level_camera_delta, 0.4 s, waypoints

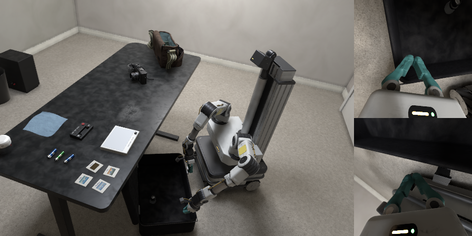R 244 1405 1235, 20 86 -46, -35 50 79, 0. L 197 1397 910, -42 90 8, 20 0 98, 0. Camera 1578, 6 61 79, 99 -10 0

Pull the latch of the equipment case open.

R502525489 L501542495500500499501
